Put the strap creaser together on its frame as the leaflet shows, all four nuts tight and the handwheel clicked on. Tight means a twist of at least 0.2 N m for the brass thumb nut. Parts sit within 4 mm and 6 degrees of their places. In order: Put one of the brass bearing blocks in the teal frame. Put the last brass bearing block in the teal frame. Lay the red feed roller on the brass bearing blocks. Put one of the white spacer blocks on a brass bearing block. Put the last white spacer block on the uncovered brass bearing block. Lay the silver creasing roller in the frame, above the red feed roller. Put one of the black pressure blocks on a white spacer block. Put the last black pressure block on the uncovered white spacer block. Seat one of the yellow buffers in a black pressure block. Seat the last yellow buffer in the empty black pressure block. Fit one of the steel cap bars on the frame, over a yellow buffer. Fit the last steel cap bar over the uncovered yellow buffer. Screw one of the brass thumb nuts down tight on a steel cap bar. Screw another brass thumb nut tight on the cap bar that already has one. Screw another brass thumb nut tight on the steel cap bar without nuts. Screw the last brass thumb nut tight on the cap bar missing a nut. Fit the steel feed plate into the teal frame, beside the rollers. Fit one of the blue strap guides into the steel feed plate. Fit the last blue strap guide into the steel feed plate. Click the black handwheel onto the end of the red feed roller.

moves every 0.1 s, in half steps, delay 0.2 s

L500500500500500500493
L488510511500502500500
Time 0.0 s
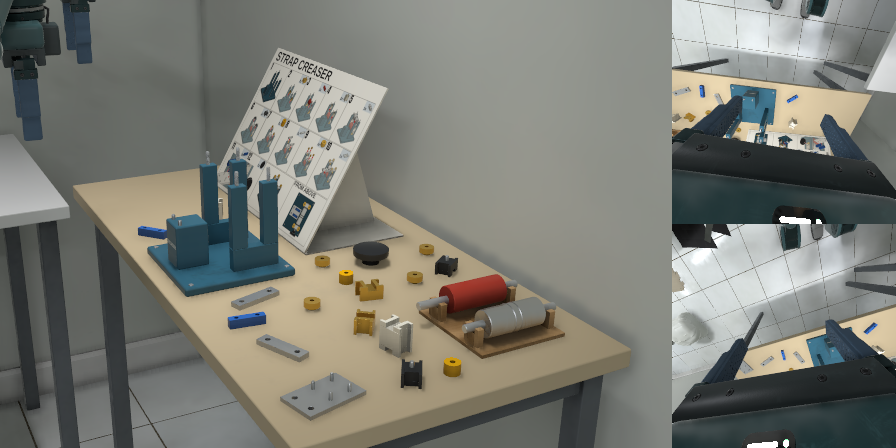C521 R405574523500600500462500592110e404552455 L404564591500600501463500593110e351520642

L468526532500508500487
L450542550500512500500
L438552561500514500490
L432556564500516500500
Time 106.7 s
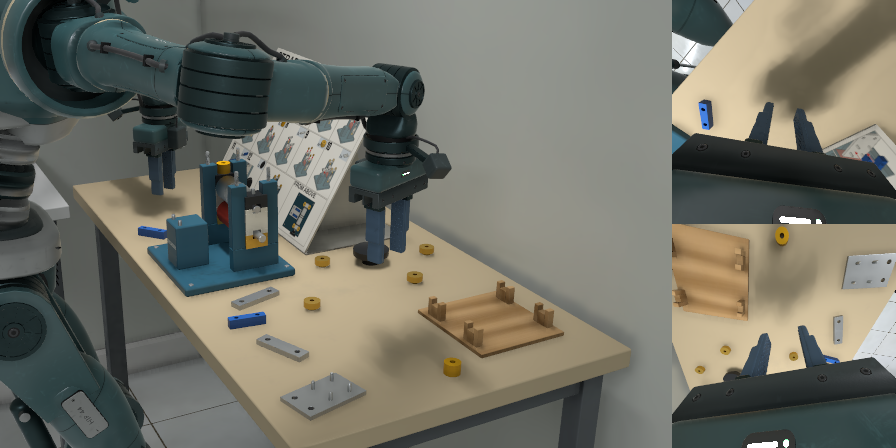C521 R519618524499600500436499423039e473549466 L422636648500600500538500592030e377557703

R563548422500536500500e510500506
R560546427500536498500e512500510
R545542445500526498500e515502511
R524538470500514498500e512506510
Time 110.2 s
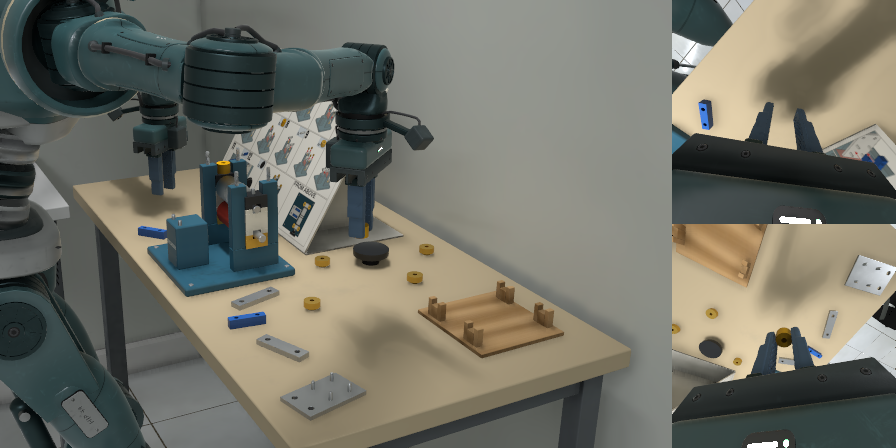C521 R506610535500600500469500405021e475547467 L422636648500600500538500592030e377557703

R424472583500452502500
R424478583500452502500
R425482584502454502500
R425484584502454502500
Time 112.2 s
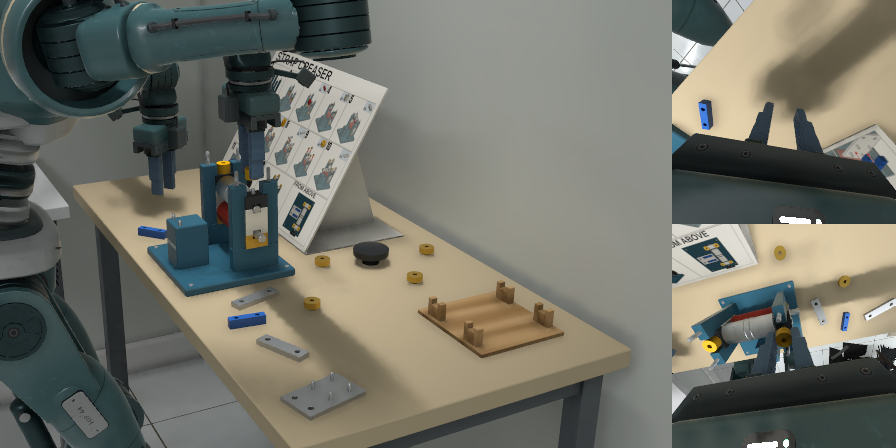C521 R469605575500600500548499412021e498538507 L422636648500600500538500592030e377557703

R500512500
R500512500
R500510502
R500510502
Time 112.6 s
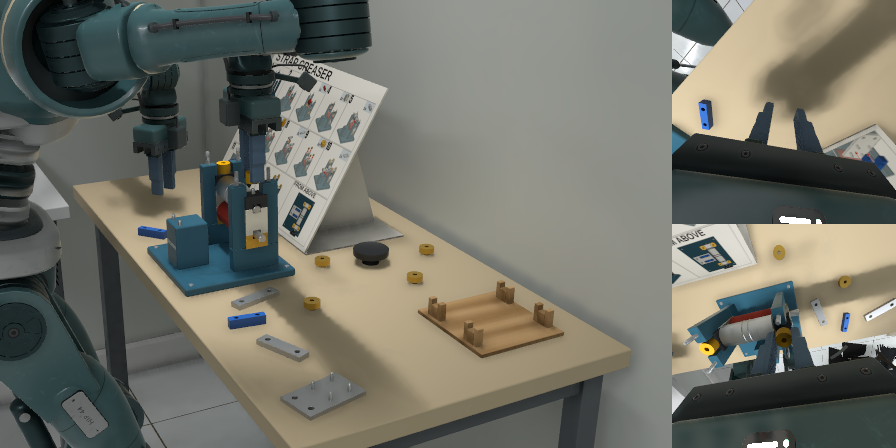C521 R469607575500600499548499412021e498539508 L422636648500600500538500592030e377557703

R500510500
R500510500
R500510500
R500512500
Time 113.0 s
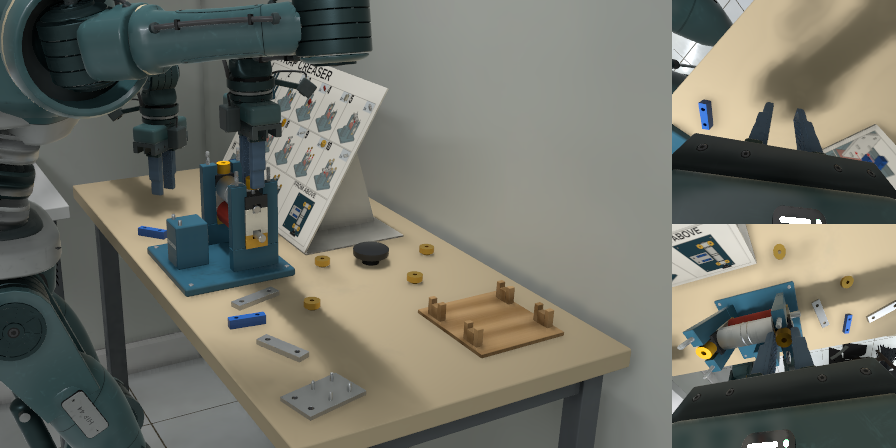C521 R469610575500600499548499412021e499540508 L422636648500600500538500592030e377557703

R500512500
R500508500
R500500500
hold
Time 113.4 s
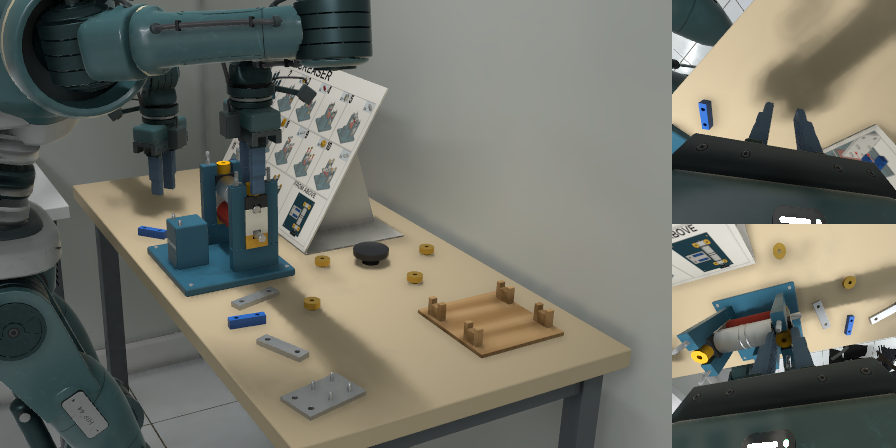C521 R469612575500600499548499412021e499541508 L422636648500600500538500592030e377557703

hold
hold
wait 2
R500500500500500500515
R500500498500500500509
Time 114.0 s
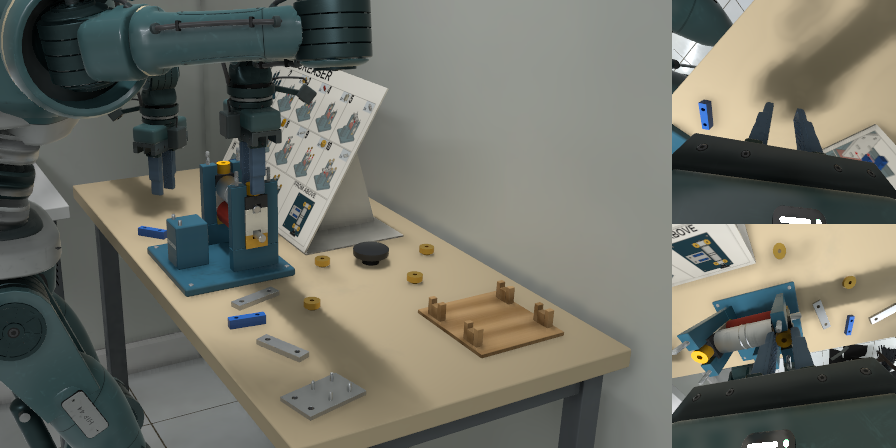C521 R469612575500600499548499412021e499541508 L422636648500600500538500592030e377557703

hold
hold
hold
hold
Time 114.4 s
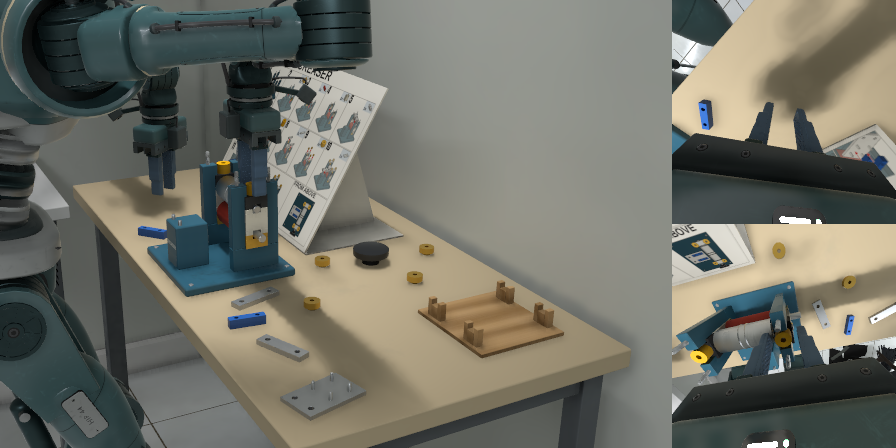C521 R469612575500600499548499412036e499541508 L422636648500600500538500592030e377557703

R500496502
R500476502
R500452500
R500432500
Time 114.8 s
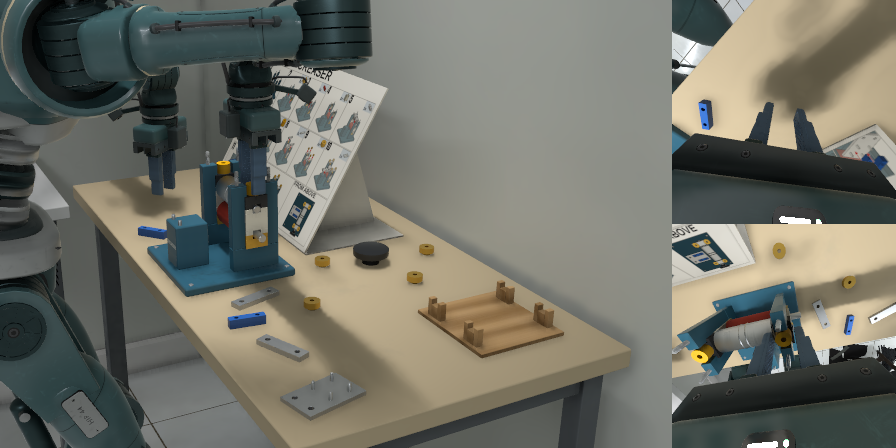C521 R469610575500600499548499412030e499540508 L422636648500600500538500592030e377557703

R504424499500498500504
R523428495500496500500
R544448488500494500500
R558494477500488500500
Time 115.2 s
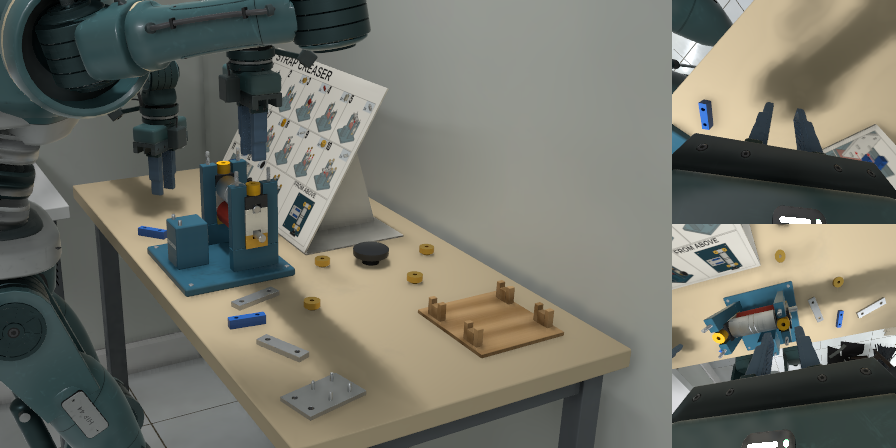C521 R470596575501600499549499413034e498535506 L422636648500600500538500592030e377557703

R558542467500484500500
R533574456500484500500e486540448
R503584450500484500500e483536453
R480588449500484500505
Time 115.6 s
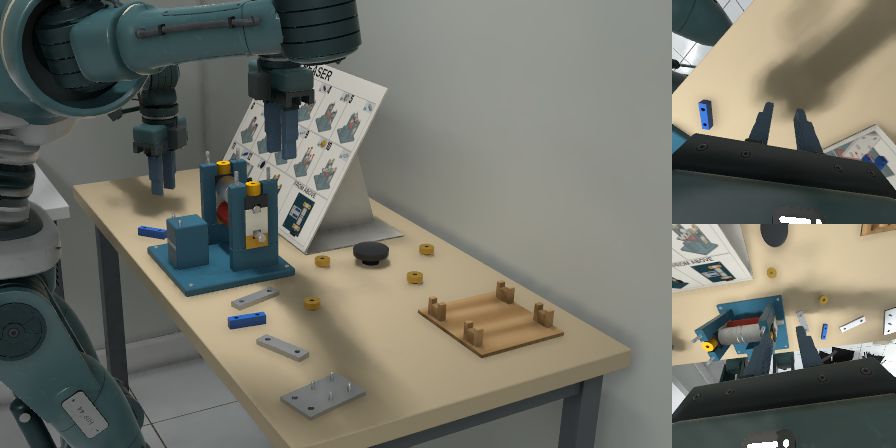C521 R481600568500600499557499418034e494539495 L422636648500600500538500592030e377557703

R470586449500484500504
R466584448502486500500
R466580450502488500500
R471576461500490500500
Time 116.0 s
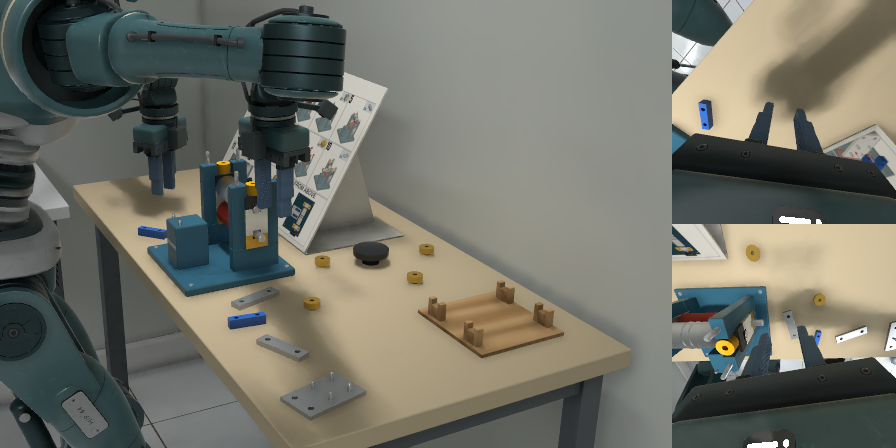C521 R477616559500600500566500425038e491545487 L422636648500600500538500592030e377557703

R480568474500492500500
R491556486e498518502
R497544495e506508507
R500528500e505510511
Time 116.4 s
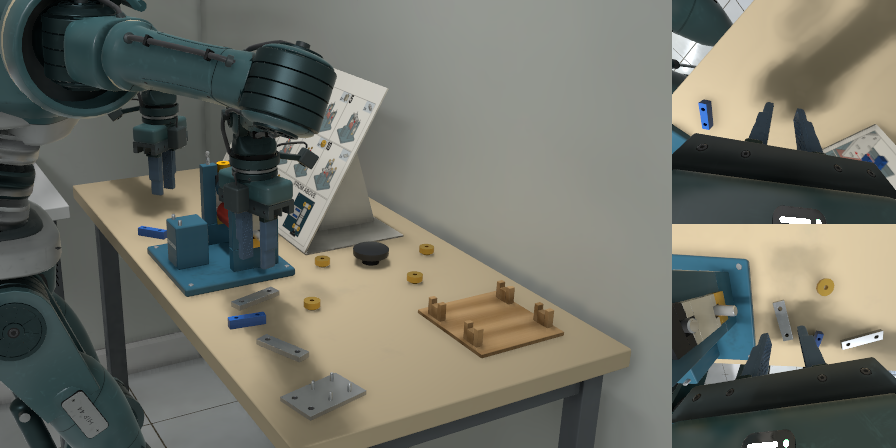C521 R471633551500600500571501429038e488553481 L422636648500600500538500592030e377557703

R500512500
R500504500
hold
hold
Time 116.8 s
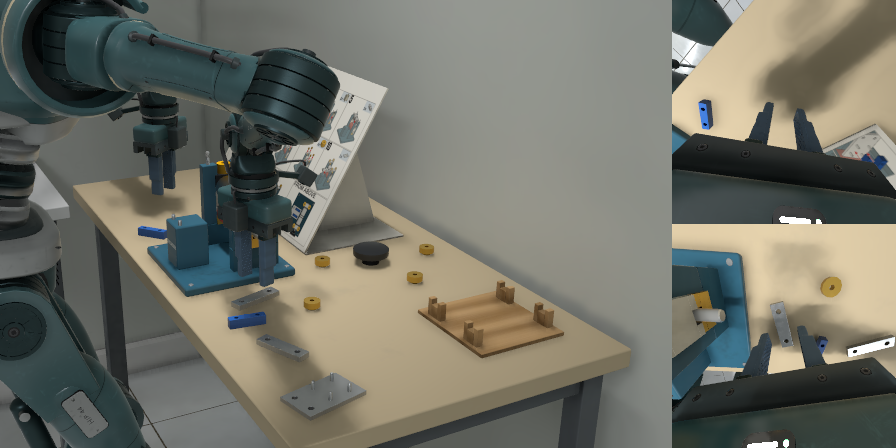C521 R471637551500600501571501429038e488555483 L422636648500600500538500592030e377557703

hold
hold
R500516502
R499532504
R498540502500498500500
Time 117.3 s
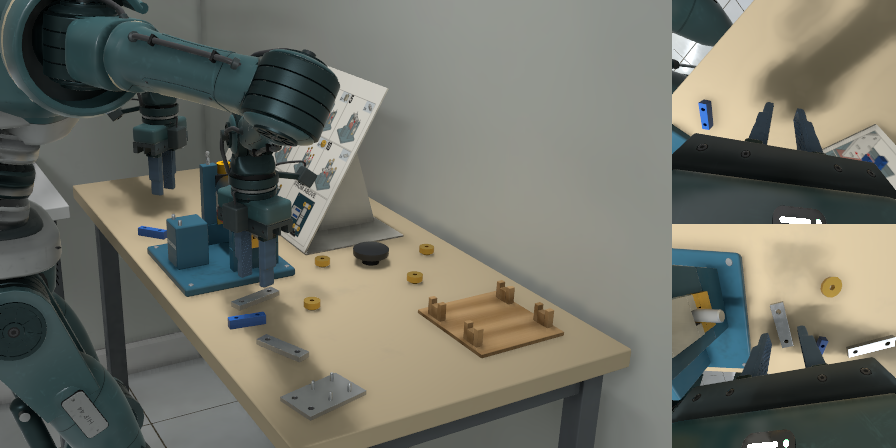C521 R471638551500600501571501429038e488555483 L422636648500600500538500592030e377557703

R498534500
R500520500
hold
hold
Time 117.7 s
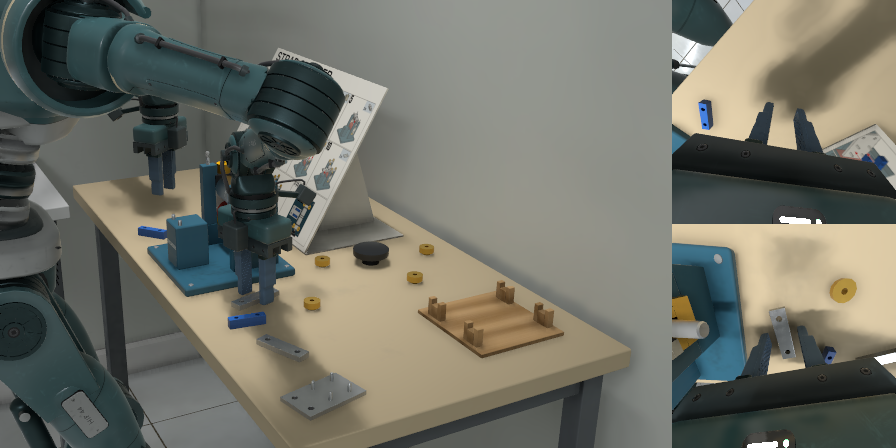C521 R471645552500600500571501430038e489558485 L422636648500600500538500592030e377557703

R500500500500500500473
hold
hold
hold
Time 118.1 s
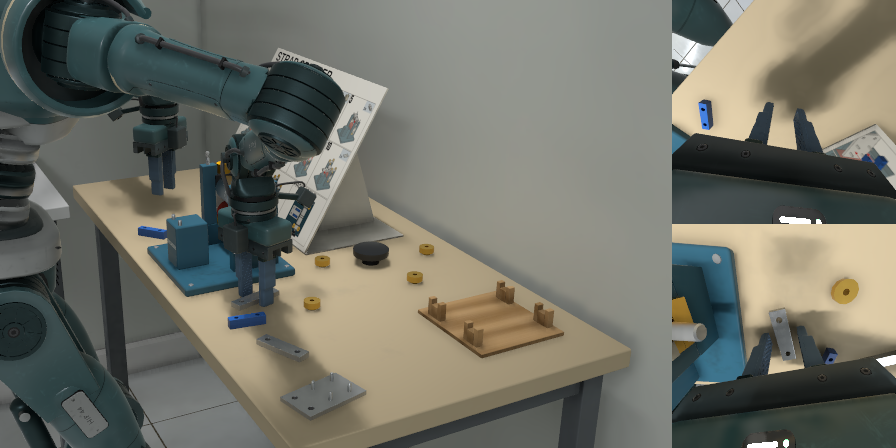C521 R471645552500600501571501430032e489559485 L422636648500600500538500592030e377557703

hold
hold
R500496500
R500472500
R504444501500502500500
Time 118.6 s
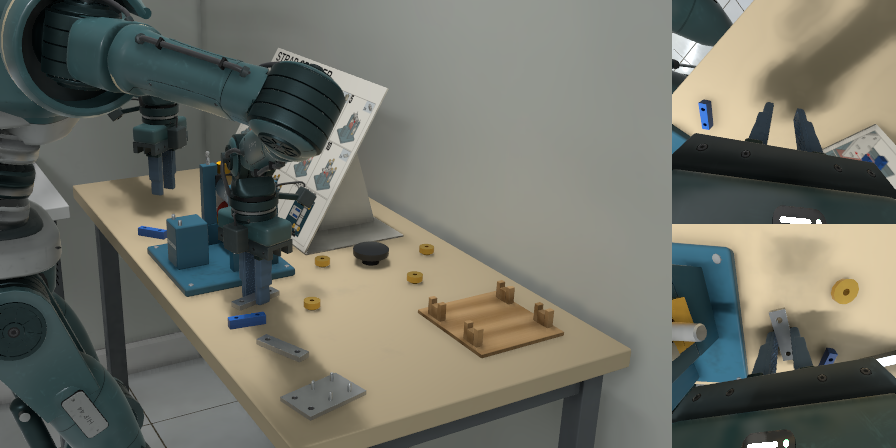C521 R471645552500600500571501430019e490559485 L422636648500600500538500592030e377557703

R513416505500508500500e492462483
R524402507500512500500e492452481
R530394506498514500500
R528394508498516500500
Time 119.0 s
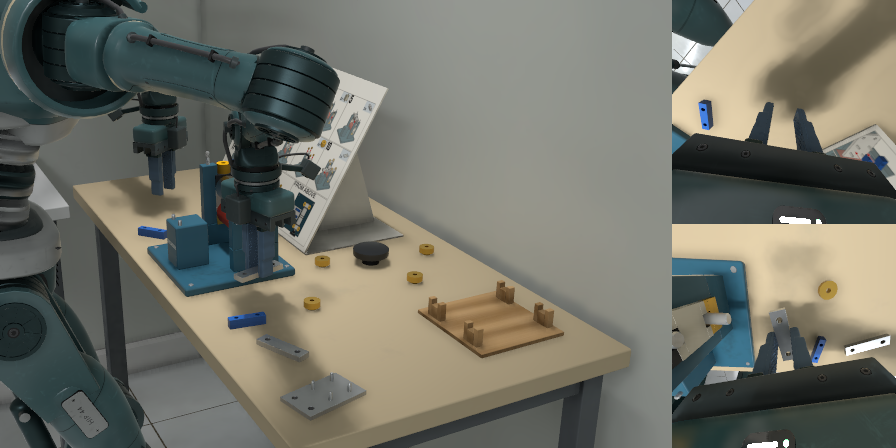C521 R474629552500600501568500426019e488551481 L422636648500600500538500592030e377557703

R521398522500516500500
R511402541500516500500
R492420563498516500500
R471442582498514500500e548454598
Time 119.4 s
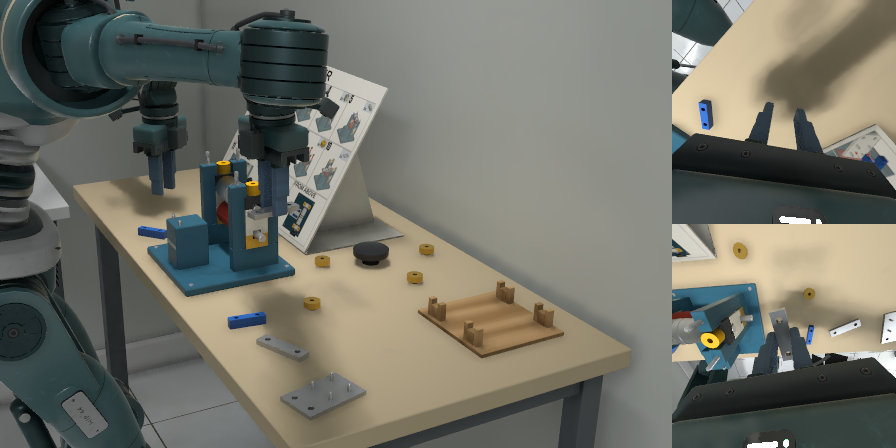C521 R478607557500600500559500419019e488543482 L422636648500600500538500592030e377557703

R457466594500510500500e547458617
R450484597502506500500e538468623
R444494597502506500500
R444498597
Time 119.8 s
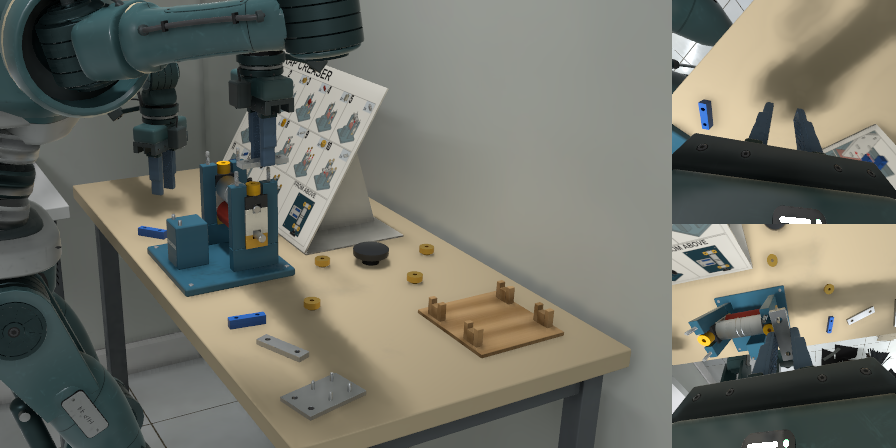C521 R472599573501600499552499415019e496536499 L422636648500600500538500592030e377557703

R444502597500504502500
R444504590500504502500
R458510569500504500500
R475514543502502500500
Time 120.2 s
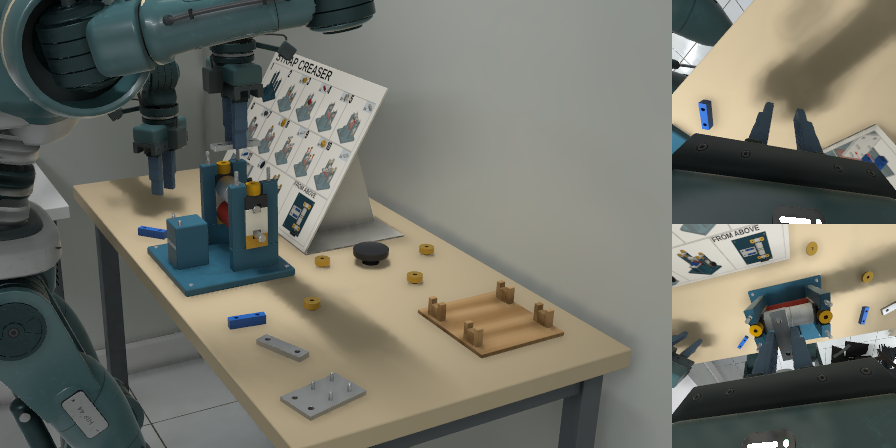C521 R460599593500600498549498413019e500533527 L422636648500600500538500592030e377557703

R488512521
R496506509
hold
hold
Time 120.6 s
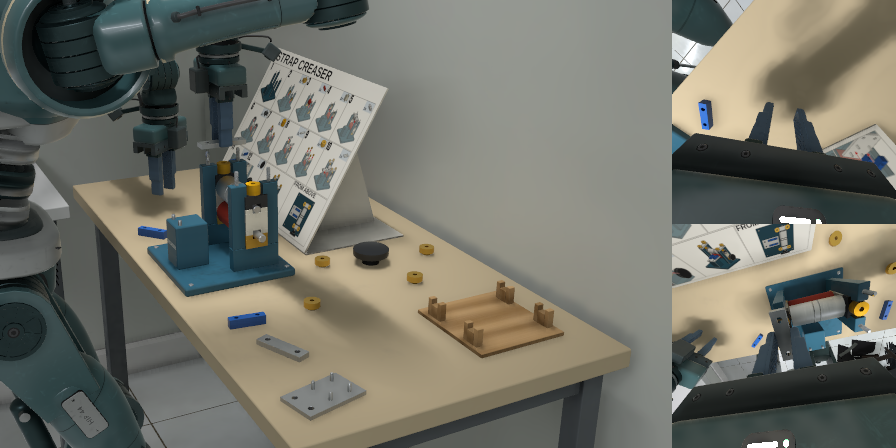C521 R454601601501600499548499412019e498534542 L422636648500600500538500592030e377557703

hold
hold
R500500500
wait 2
R500502500
R502506500498500502500
R502510500
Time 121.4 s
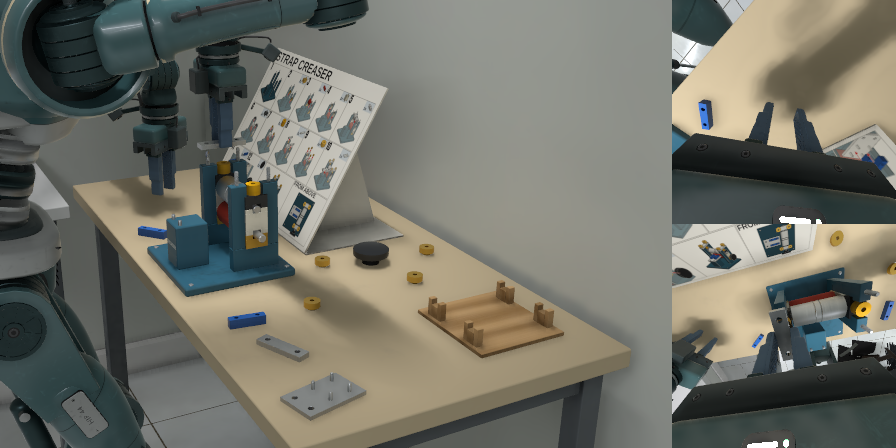C521 R454601601501600499548499412019e498534542 L422636648500600500538500592030e377557703

R502510500
R500510500
R500510500
R500510500
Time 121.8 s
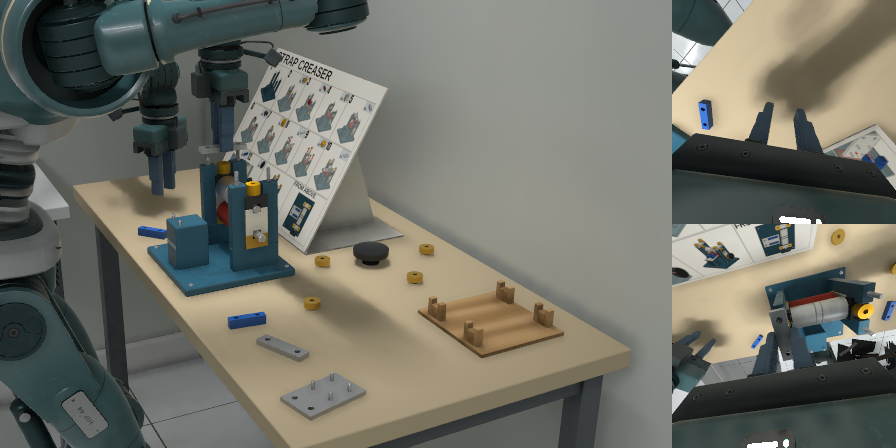C521 R455604601500600498548499412019e498536542 L422636648500600500538500592030e377557703

R500510500
R500510500
R500510500
R500510500
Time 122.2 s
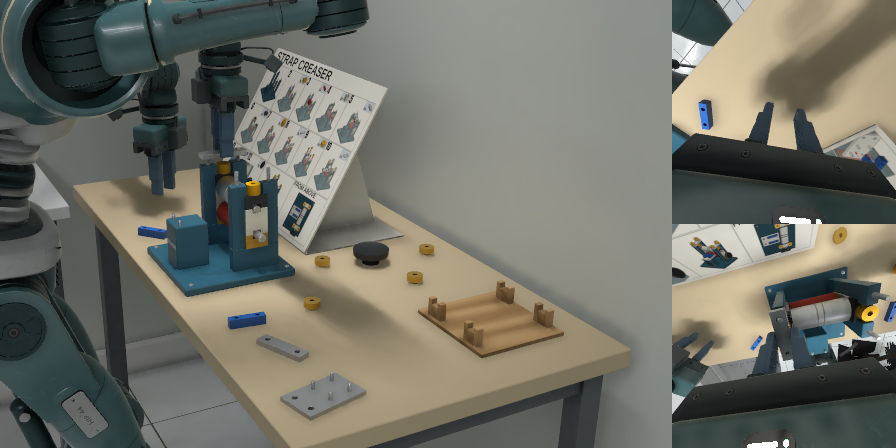C521 R455606601500600499548499412019e499537542 L422636648500600500538500592030e377557703

R500510500
R500510500
R500510500
R500500500
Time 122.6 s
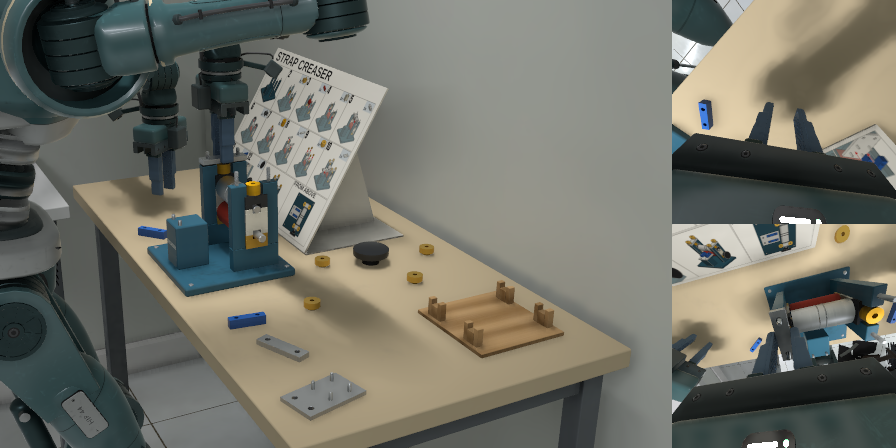C521 R455608601500600499548499412019e499538542 L422636648500600500538500592030e377557703

hold
hold
hold
hold
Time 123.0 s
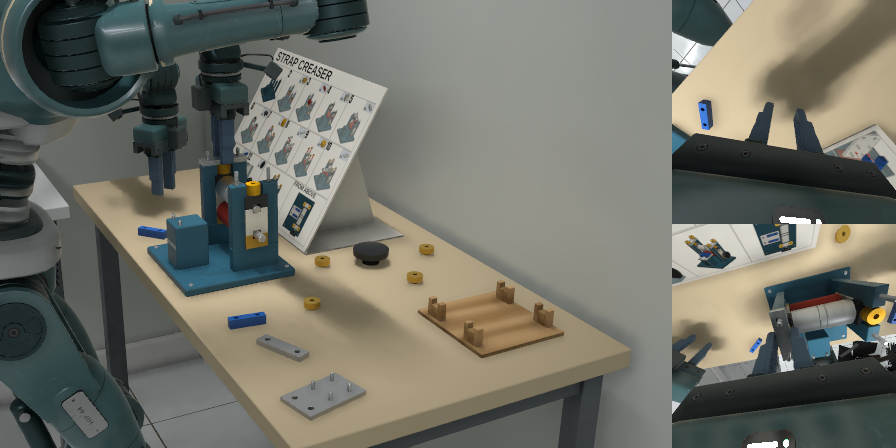C521 R455608602500600499548499412019e499538542 L422636648500600500538500592030e377557703

hold
R500500500500500500514
R500500498500500500510
hold
R500500500
hold
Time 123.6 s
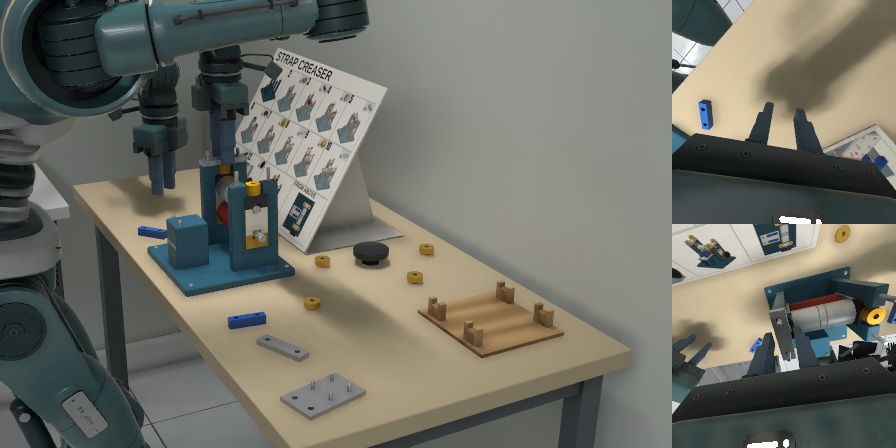C521 R455608601500600499548499412029e499538542 L422636648500600500538500592030e377557703

R500482500
R502456500
R516448482500508500500
R537456455500520500505
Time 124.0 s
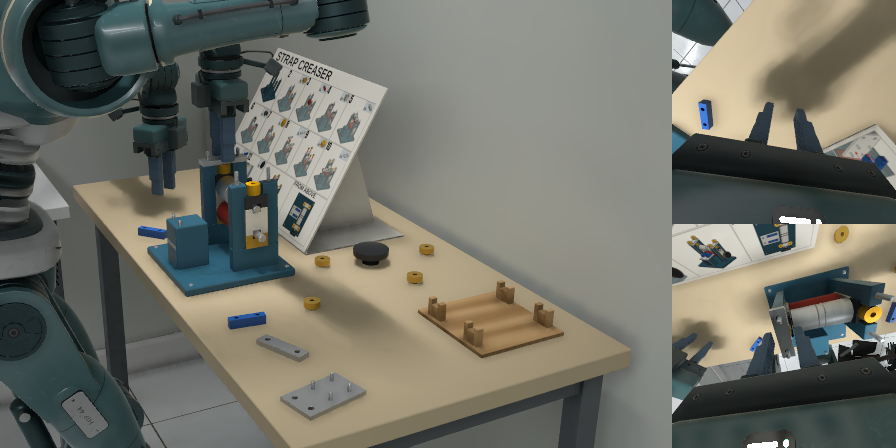C521 R455605601500600499548499412029e499538542 L422636648500600500538500592030e377557703

R556474430500528500500
R566488420500534500500
R567500413498536500500
R564504412498536500500
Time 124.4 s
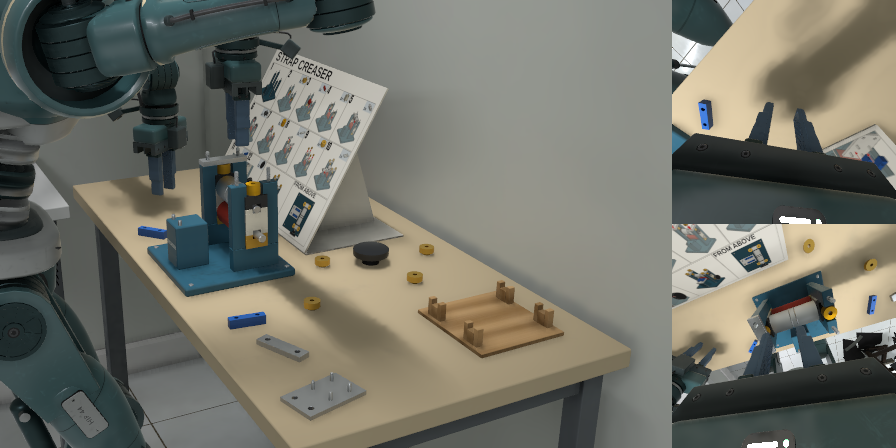C521 R464598591500600499534499406034e500533529 L422636648500600500538500592030e377557703

R558510409500536498500e474510385
R552516404500538498500
R541522401500540498500
R531528399498540500504
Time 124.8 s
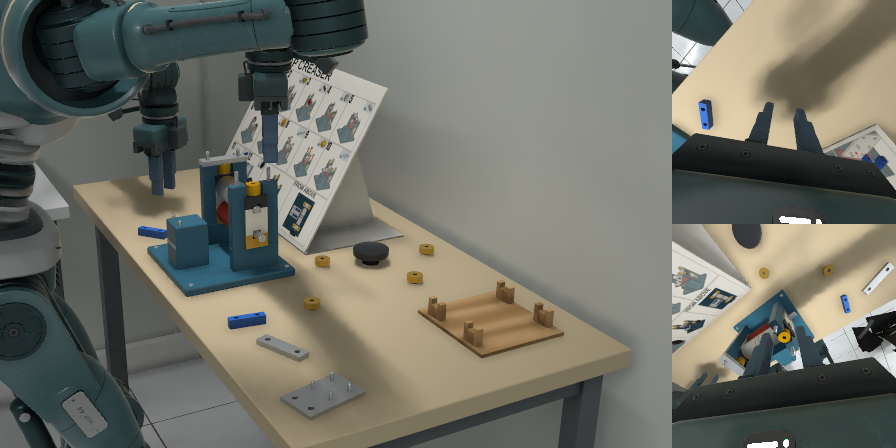C521 R477599572500600499508499400034e497536503 L422636648500600500538500592030e377557703

R520534399498538500500
R514538398498536498500
R506542398498536498500
R500544400500536500500
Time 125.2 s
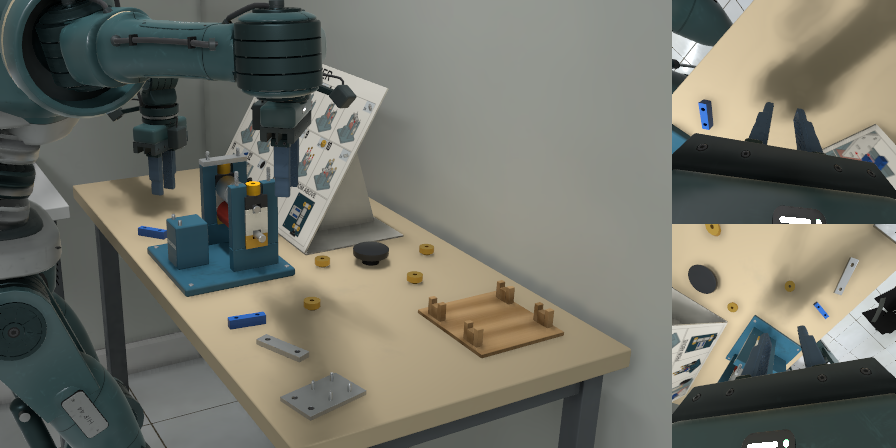C521 R483606548499600499476499403038e481545473 L422636648500600500538500592030e377557703

R499546402500536500500
R497546402498536498500
R496550409498532498500e401520452
R497554421498528500500e418516465
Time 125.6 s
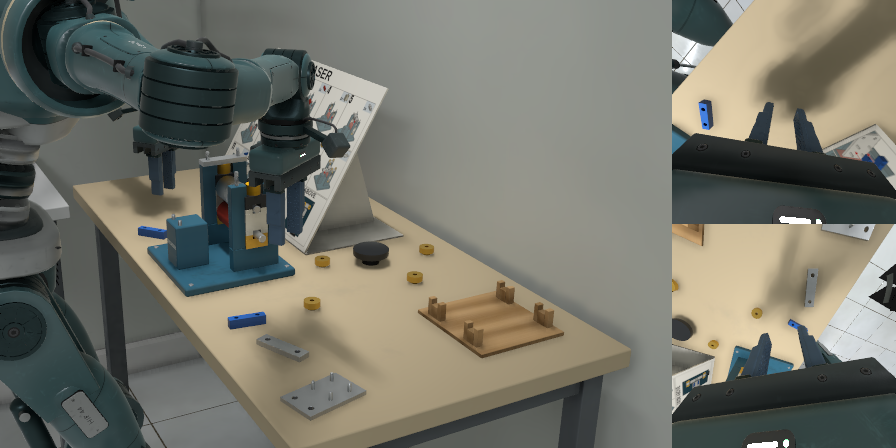C521 R483616527499600500451499413038e460551457 L422636648500600500538500592030e377557703

R500558445500520500500e449508481
R498564466498512500500e482498492
R498560484e509498504
R499552496
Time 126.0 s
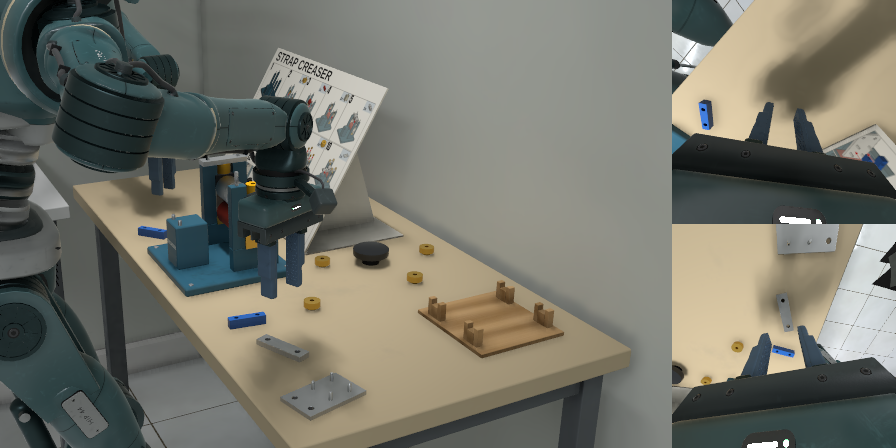C521 R483628515499600500438499422038e448553452 L422636648500600500538500592030e377557703

R502536500
R500518500
R500506500
hold
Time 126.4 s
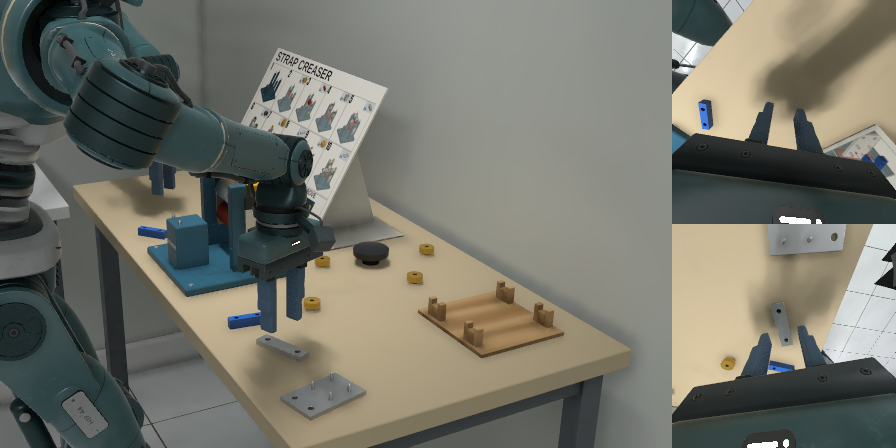C521 R483637514499600499437498422038e451552453 L422636648500600500538500592030e377557703

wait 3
R502518502502500500500
R503536503
R501542504502500500500
R500536502502500498473
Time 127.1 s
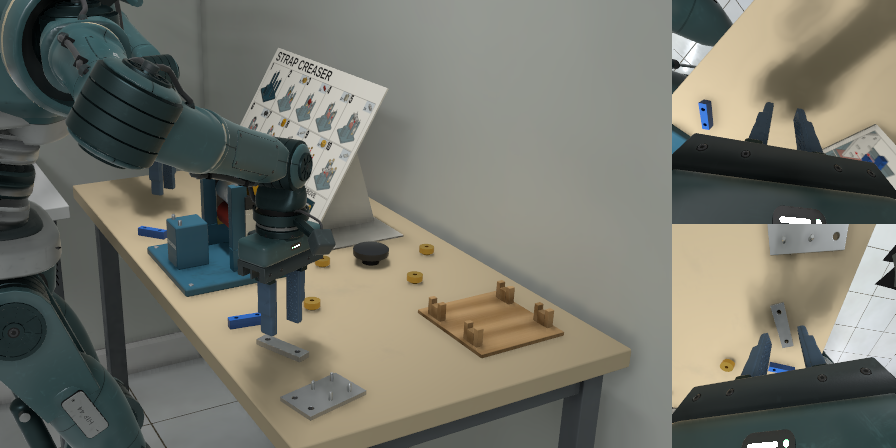C521 R483639514499600500438499422038e454552454 L422636648500600500538500592030e377557703

R500522500
R500508500500500500500
hold
hold
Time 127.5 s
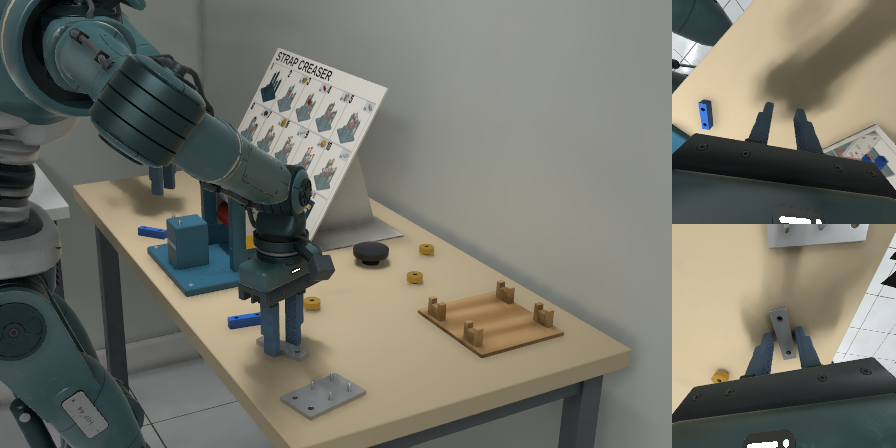C521 R483645515500600500437500422026e457552455 L422636648500600500538500592030e377557703

hold
R500494500
R500472500
R500446500e472492486
R501424506500498500500
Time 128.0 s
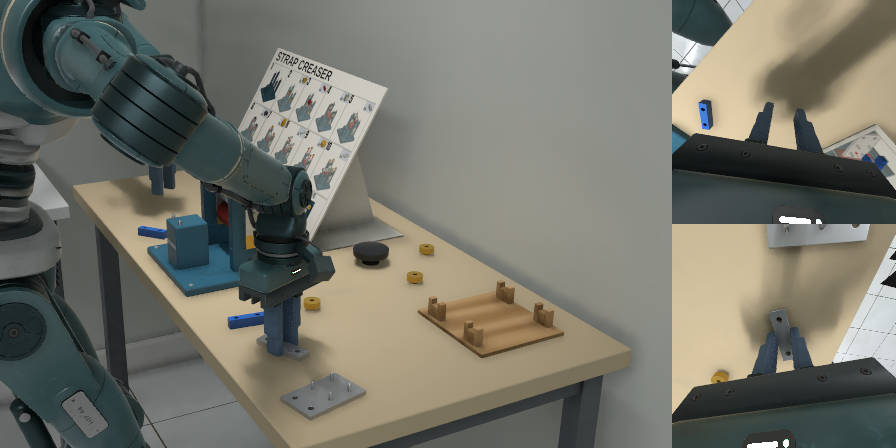C521 R483645515500600500437500422019e455552455 L422636648500600500538500592030e377557703

R503416516500492500500
R511416539500480500500
R514420562500468500500
R518428580500460500500
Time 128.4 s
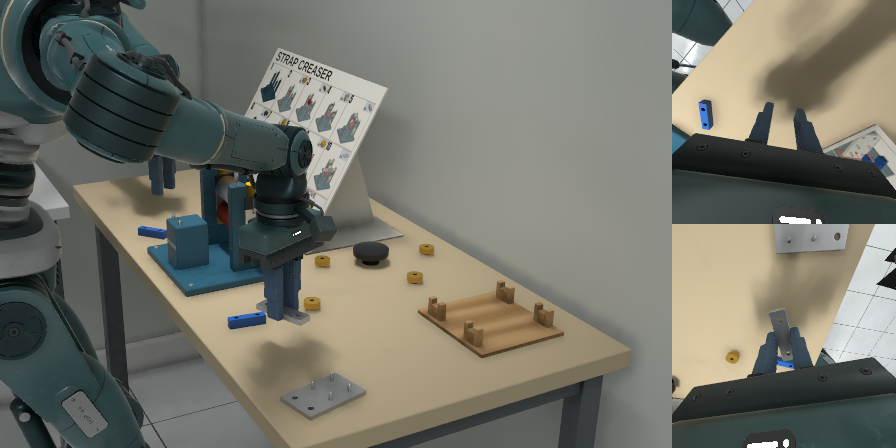C521 R484628517500600501441500419019e452551453 L422636648500600500538500592030e377557703

R520434588500454500500
R517438593500452500500
R511442594500450500500
R501444598500448500500
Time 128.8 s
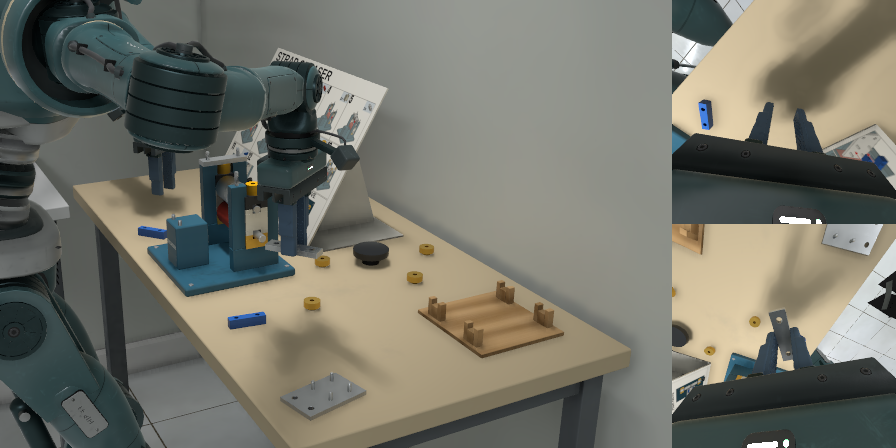C521 R487615531500600500464500407019e465550460 L422636648500600500538500592030e377557703

R489448599500448500500e581470586
R468460597502448500500e569468587
R451472593502446500500e560470595
R433484587500448500500e555476598
